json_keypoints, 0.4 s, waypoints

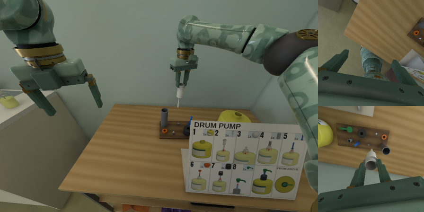R 586 -268 317, 0 -2 -100, -5 100 -2, 30. L 458 129 363, 0 0 -100, 0 -100 0, 110. Base. Camera 165 -26 547, 76 -23 -61, -29 -96 0
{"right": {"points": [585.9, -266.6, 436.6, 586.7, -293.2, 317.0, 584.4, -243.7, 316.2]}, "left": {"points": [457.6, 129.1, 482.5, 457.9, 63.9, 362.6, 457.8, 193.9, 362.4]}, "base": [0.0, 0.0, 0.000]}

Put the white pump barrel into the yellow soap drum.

{"right": {"points": [530.7, -403.5, 437.1, 535.7, -424.7, 317.5, 523.9, -386.7, 316.9]}, "left": {"points": [457.7, 129.3, 482.5, 458.0, 64.2, 362.6, 457.9, 194.2, 362.5]}}
